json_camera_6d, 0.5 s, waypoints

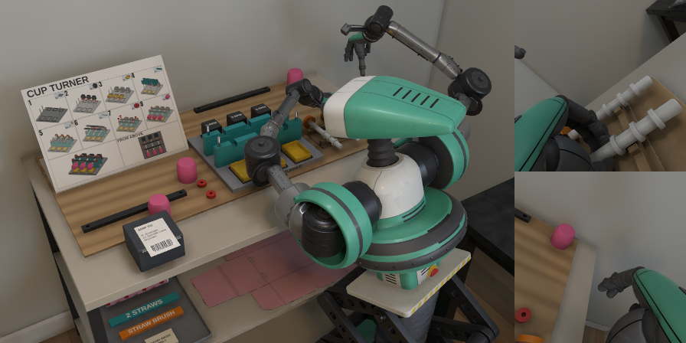R 320 -347 1889, 1 80 61, -28 -58 77, 95, tips 14 -8 124, 24 102 125, 7 102 126, -10 40 66, -21 40 59. L 263 -156 1881, 23 69 69, -83 51 -23, 11, tips 15 -33 124, 24 -59 125, 6 -59 125, -10 -40 61, -21 -40 55. Base. Camera 1064, -1 -80 -61
{"right": {"position": [0.320, -0.347, 1.889], "rotation": [-0.960, 0.177, -0.216, -0.279, -0.580, 0.766], "gripper": 0.095, "thumb": [0.014, -0.008, 0.124], "index": [0.024, 0.102, 0.125], "middle": [0.007, 0.102, 0.126], "ring": [-0.010, 0.040, 0.066], "little": [-0.021, 0.040, 0.059]}, "left": {"position": [0.263, -0.156, 1.881], "rotation": [0.510, 0.516, -0.688, -0.829, 0.509, -0.233], "gripper": 0.011, "thumb": [0.015, -0.033, 0.124], "index": [0.024, -0.059, 0.125], "middle": [0.006, -0.059, 0.125], "ring": [-0.010, -0.040, 0.061], "little": [-0.021, -0.040, 0.055]}, "base": [0.000, 0.000, 0.000]}

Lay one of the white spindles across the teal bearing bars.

{"right": {"position": [0.320, -0.347, 1.889], "rotation": [-0.960, 0.177, -0.216, -0.279, -0.580, 0.766], "gripper": 0.095, "thumb": [0.015, -0.008, 0.124], "index": [0.024, 0.102, 0.126], "middle": [0.007, 0.102, 0.126], "ring": [-0.010, 0.040, 0.066], "little": [-0.021, 0.040, 0.059]}, "left": {"position": [0.220, -0.216, 1.822], "rotation": [0.510, 0.516, -0.688, -0.829, 0.509, -0.233], "gripper": 0.000, "thumb": [0.017, -0.048, 0.120], "index": [0.023, -0.053, 0.123], "middle": [0.006, -0.053, 0.122], "ring": [-0.010, -0.041, 0.057], "little": [-0.021, -0.041, 0.051]}, "base": [0.000, 0.000, 0.000]}
